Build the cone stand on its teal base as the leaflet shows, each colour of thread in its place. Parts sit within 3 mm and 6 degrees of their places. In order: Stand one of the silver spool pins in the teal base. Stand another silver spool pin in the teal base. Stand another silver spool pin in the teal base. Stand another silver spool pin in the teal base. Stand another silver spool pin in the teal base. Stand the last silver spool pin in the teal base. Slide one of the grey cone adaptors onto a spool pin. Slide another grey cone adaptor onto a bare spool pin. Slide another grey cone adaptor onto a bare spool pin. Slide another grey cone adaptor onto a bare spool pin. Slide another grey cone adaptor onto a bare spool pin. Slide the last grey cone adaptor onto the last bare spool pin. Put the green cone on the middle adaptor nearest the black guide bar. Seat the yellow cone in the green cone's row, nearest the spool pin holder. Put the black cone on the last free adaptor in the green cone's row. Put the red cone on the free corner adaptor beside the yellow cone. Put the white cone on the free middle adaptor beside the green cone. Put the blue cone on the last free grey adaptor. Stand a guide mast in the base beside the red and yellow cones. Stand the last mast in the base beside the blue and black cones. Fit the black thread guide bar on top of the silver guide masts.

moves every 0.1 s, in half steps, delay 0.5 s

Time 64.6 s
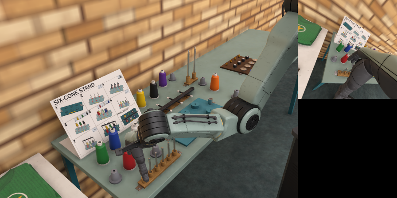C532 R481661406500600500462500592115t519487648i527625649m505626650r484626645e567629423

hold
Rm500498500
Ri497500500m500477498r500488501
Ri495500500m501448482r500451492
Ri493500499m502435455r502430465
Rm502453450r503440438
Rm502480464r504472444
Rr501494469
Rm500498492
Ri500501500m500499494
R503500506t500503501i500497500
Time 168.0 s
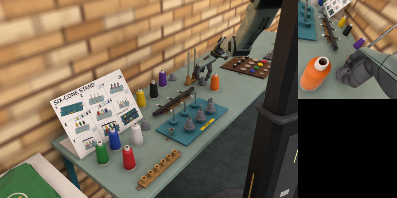C532 R577705637497600500400497496025t520534649i531578650m508578650r487548580e606623561

R499480499r500500497
R497468492t501509498r500500497
R494460480i499495499m499495498r500500497
R489460463t501510498r500501497
R483464449t501512497i499494498m499494497r500501497
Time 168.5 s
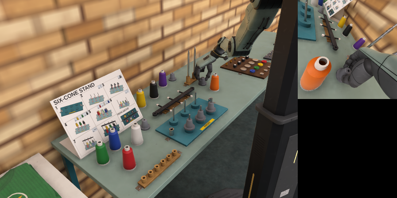C532 R577705637497600500400497496023t520535648i530577650m508578649r487548576e606623561

R480468438r500501497
R477470429r500501497
R474470424r500501498
R473468417t502513497r500502499
R470466411
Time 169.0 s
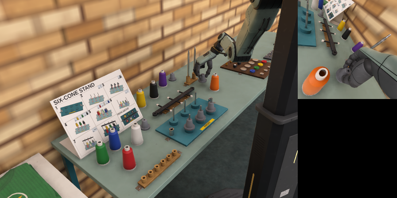C532 R575696633497600500400497496022t519535649i531577650m508577650r487549572e605629554

R470466408499500501500
R470466408
R470466408
R470464408
R470464408
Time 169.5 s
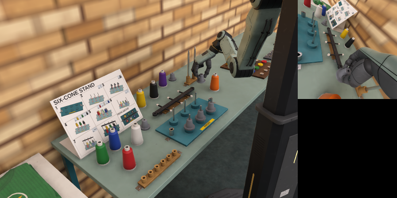C532 R569687613497600501400497496022t519535649i531576650m508576649r487551568e603641534

R472468410
R473472414
R474480424
R480496441
R487512459
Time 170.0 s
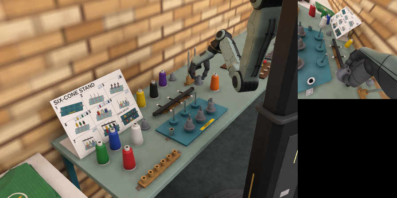C532 R561677588497600501400497496022t520535649i531577650m508577649r487552568e602648513

R493520479
R497518494
R500512500
hold
hold
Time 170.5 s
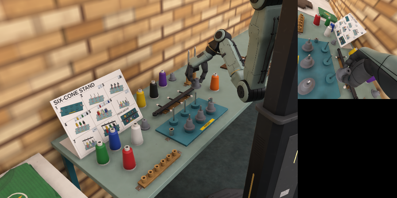C532 R554671566497600501400497496022t520536649i531577650m508577649r487552568e603650496

hold
R499502499
R500506497
R501510499
R500514500
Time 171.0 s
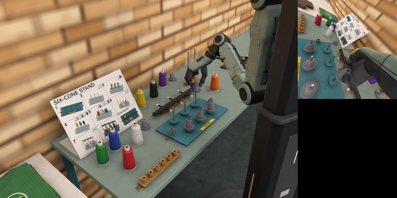C532 R554675564497600500400497496022t520536649i531577650m508577649r487552568e604650492

R500520500t500512497r500500499
R500526500
R500536500
R500546500
R500550500
R500548500
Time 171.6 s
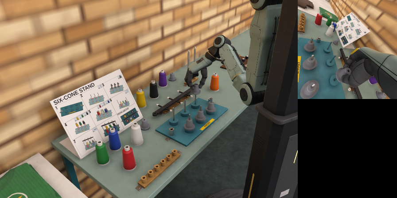C532 R554678563497600500400497496022t520536649i531577650m508577649r487552568e604650491

R500542500
R500534500
R500524500
R501514499
R500506500
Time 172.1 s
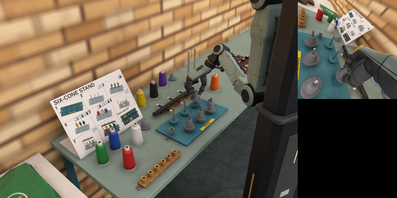C532 R553689563497600500400497496022t519536649i531577650m508577649r487552567e605650488

R500504500
hold
hold
R500500500t501509498i499495499m500496499
Rt501503500i500498500m500499500
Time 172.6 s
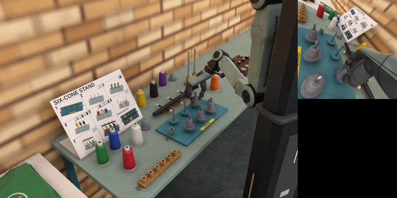C532 R554697563497600500400497496022t519536649i531577650m508577649r487552567e605650487

R500498500t500499500i500501500m500501500
R500494500
R500490500t500499500i500501500m500501500
R500484500i500501500m500501500
R500468500t500497500i500503500m500503500
R499454504500502500500t500494500i500507500m500507500r500499504
R487452524500514500500t501491500i500510500m500510500r500498506
R473460547500528500500t501491500i500509500m500509500r500499507
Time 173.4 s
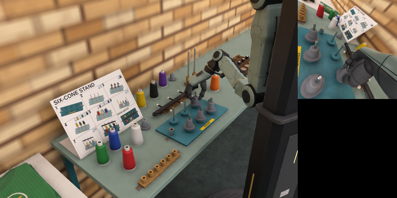C532 R554696563497600500400497496025t519534649i531578650m508578650r487552567e605650487

R466478565500534500500r500499507
R462496575500536500500r500499506
R463506576500536500500t500498500r500498505
R465508578500536500500
R468508578501536501500
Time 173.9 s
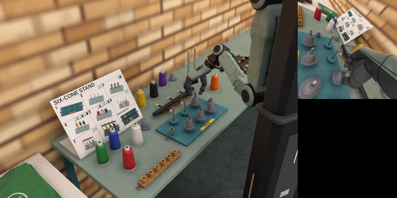C532 R552687565497600501400497501037t519528649i531585650m508585650r487550570e604650489

R469510579501536501500
R470510581503536500500
R473510581503536500500
R476510581503536500500
R479508581503536500500
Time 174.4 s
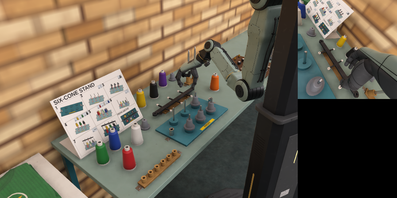C532 R543685585498600500406498534049t519522649i531590650m508590650r487548579e601649501

R479508581503536500500
R480510582503536500500
R483510582503536500500
R485510583503536500500
R489510585501536499500
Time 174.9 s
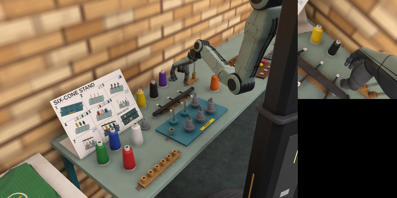C532 R535688607498600501423498563049t519521649i531590650m508590650r487548580e595647513

R489508585501536499500
R490508583503536500500
R493508581503534500500
R497508571503528500500
R499506558501522499500
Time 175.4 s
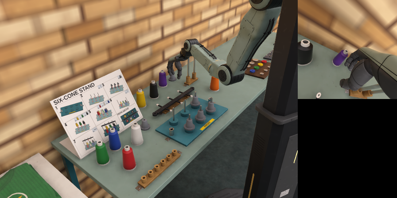C532 R529690630498600502448497586049t519521649i531590650m508590650r487548580e587642528

R500506540501512499500
R501504524
R503502511
hold
hold
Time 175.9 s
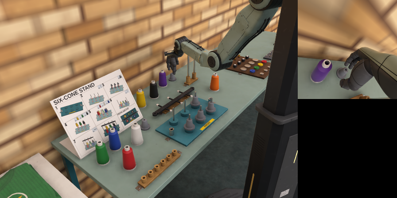C532 R527692652499600503478497597049t519521649i531590650m508590650r487548580e577631545

R500502500
hold
hold
hold
R503506503t500504500i500496500m501497500
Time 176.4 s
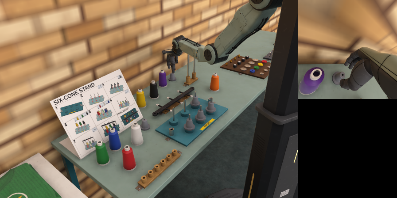C532 R527692658500600503483497598049t519521649i531590650m508590650r487548580e575626551

R504516504t500506500i500495500m501495500
R503526506t500506500i500495500m500495500
R501536504t500502500i500499500m500499500
R501538501t500506499i499497500m500498500r500501499
R501536499t500501500i500499500m500499500r500501500
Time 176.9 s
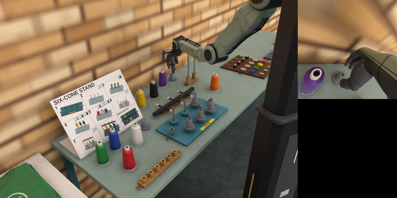C532 R527693659500600503483497598049t519521649i531590650m508590650r487548580e575626551

R499526499t500505499i499497499m500497499r500500499
R499518499t500498500i500501500m500499500r500500501
Ri500501500
hold
hold
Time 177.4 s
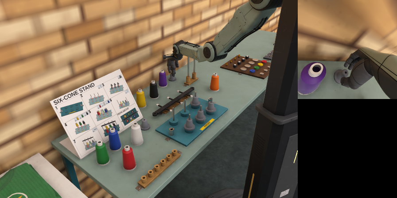C532 R528701660500600503483497598036t520529649i531584650m508585650r487548579e574624554

hold
Rt500503500i500497500m500497500
Rt500504500i500496500m500495500
Rt500504500i500496500m500495500
Rt500504500i500496500m500495500
Rt500503500i500496500m500495500
Rt500503500i500496500m500495500
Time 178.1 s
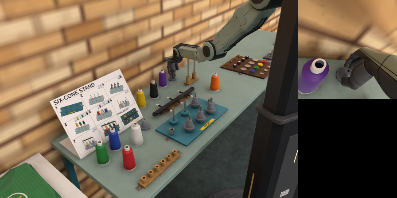C532 R528705659500600503483497598036t520528648i531584650m508584650r487549580e573622555

Rt500499500i500495500m500501500
Rt499500500i500499500m500499500
Rt500506499i500499500m500497499r500500499
Rt501511498i499498499m500494498r500500496
R500496500t501509498m500496498
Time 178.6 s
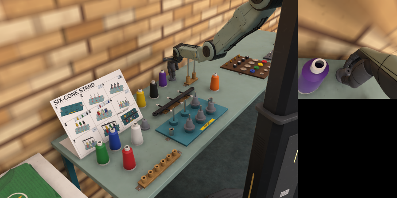C532 R528705659500600503483497598025t520533649i531578650m508577650r487549580e573623555

R500488500t501509498i499497499m499495498r500500496
R501474496499502501500i500496499r500500497
R501460487r500500497
R501454473500504500500t500508498r500500497
R503462455t500509498r500501497
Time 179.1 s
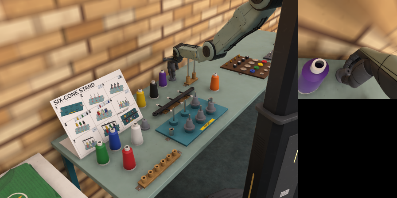C532 R528705659500600503483497598023t520534649i531577650m509576650r487549577e573623555

R506468443500504500500t500511497i499495498m500494498r500501497
R506474429500506500500t501512497r500501497
R506476418500506500500t501513497i499494499m500493498r500501497
R508478407499506499500i499494499
R508478401499506499500r500501498
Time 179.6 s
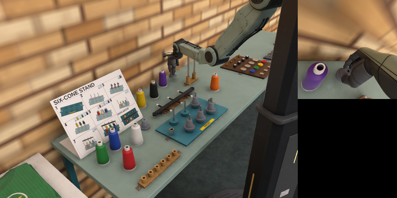C532 R528696655499600503485497599023t520534649i531577650m508576650r487549572e575628549

R507478400497506500500
R507478400497506500500
R507478400499506499500
R508478398499506499500
R507478397497506500500
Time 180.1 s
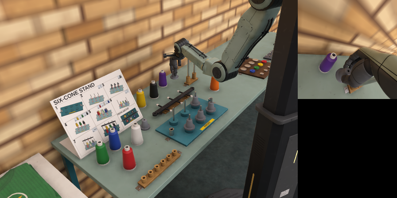C532 R530688633499600504490496599022t520535648i531576650m508576650r487551568e581640530

R507480400497508500500
R507478400499508499500
R507478400499506499500
R507478400497506500500
R508478398497506500500
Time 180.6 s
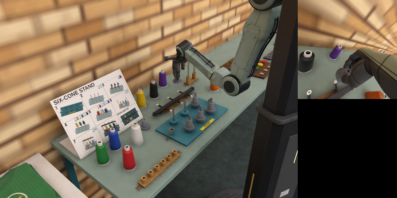C532 R532681602499600504496496600022t520535649i531576650m508576650r487551567e591648507

R507478397497506497500
R507480400497506497500
R505482404497506500500t500512497r500501500
R505484409497506500500
R506496424497504500500
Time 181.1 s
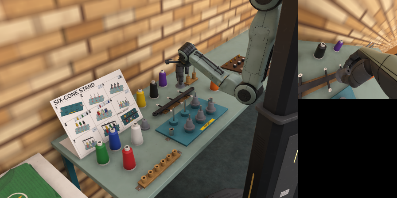C532 R534675577499600504503496600022t520535649i531576650m508576650r487551567e600650495

R504514442497502500500
R501524465
R500524486499502499500
R497516497
R497508500497500500500
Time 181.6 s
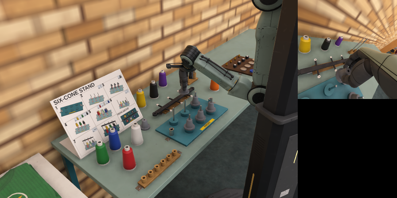C532 R536670551500600504508496600022t520535649i531576650m508576650r487552567e610650489

hold
hold
hold
R500502500
R499506501
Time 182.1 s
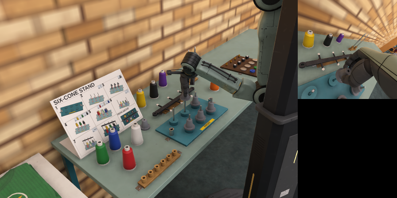C532 R536675545500600503510497599022t520535649i531576650m508576650r487552567e615649489

R499512501
R500516500
R501520499
R501524499
R500536500
R500546500
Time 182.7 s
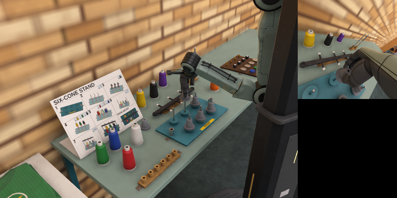C532 R536676545500600503509497600022t520535649i531576650m508576650r487552567e615649489

R500548500
R500546500
R500542500
R500536500
R501524499t499512497
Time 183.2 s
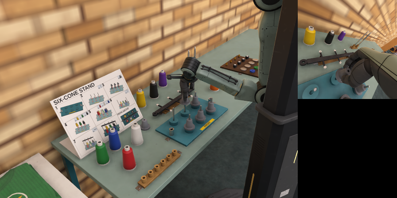C532 R536682545500600503509497600022t520535649i531576650m508576650r487552567e617649488

R501514499
R500508500
hold
R500502500
hold
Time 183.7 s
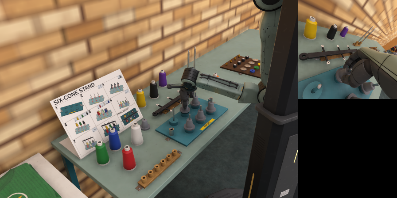C532 R536695545500600503510497600022t520535649i531576650m508576650r487552567e619649487

hold
R500500500t500509498i499496499m500495498
Rt500503499i500499499m500498499
R500498500t500499500i500501500m500501500
R500494500
R500490500i500501500m500501500
R500484500t500499500i500501500m500501500
R500468500t500497500i500503500m500503500
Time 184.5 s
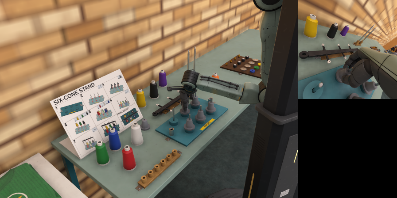C532 R536697545500600503509497600023t519534649i531576650m508576650r487552567e619649487

R494454500t500493500i500507500m500508500r500498504
R469454500501494499500t500491500i500510500m500510500r500497507
R439464499501490499500t500491500i500510500m500510500r500497508
R414486496500488500500t501495500r500499507
R400506490500488500500r500500505
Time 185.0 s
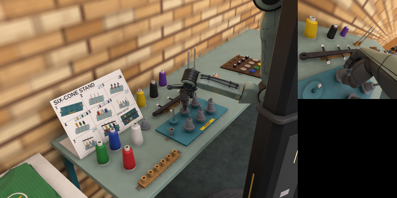C532 R536694545500600503510497600026t519532649i531578650m508578650r487552567e619649487

R400514482500488500500r500500504
R401516475499486501500
R405516465499486501500
R408516456499486501500
R414516454499486501500
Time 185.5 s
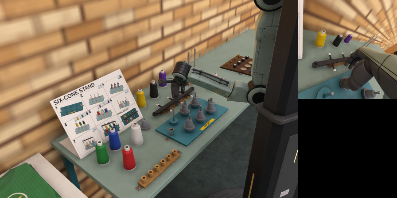C532 R521685544500600503502497600049t519522649i531590650m508590650r487549577e608650491

R425516453500488503500
R441512458500490503500
R455508463499494501500
R470506473
R483504486500498500500
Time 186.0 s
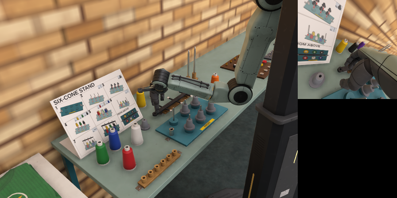C532 R495690535500600503489497599049t520522649i531591650m508590650r487549579e588649494

R492502494
R497500497
hold
hold
hold
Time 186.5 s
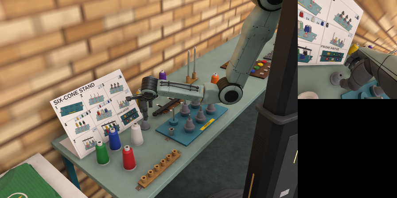C532 R482693525500600503483497599049t520522649i531591650m508590650r487549579e577646493

R503516500t500502500i500498500m500497499
R503532500t500505500i500495500m500494499
R503544500t500505500i500495500
R501546499t500505500i500496500
R501538499
R500524500t499500500
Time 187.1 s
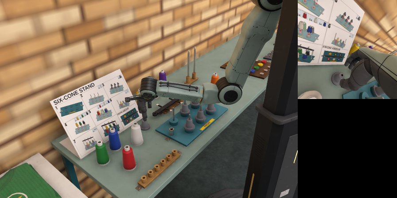C532 R481693525500600503483497598049t520522649i531590650m508590650r487549579e576646492

R500512500t500501500i500499500
Rt500506499i500496500m500497500r500500498
Rt500501500i500499500m500500501r500500501
Ri500501500r500500501
Rt499500500i500498500m500499500r500500501
